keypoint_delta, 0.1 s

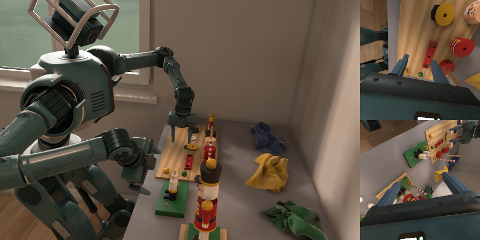R -55 522 789, 33 73 60, 18 -67 72, 110. L 39 661 1251, 0 100 -1, 99 0 -11, 58. Base. Camera 1501, 2 41 91, 100 -5 0

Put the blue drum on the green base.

R500500500 L505501554499500502499500502 B500500500
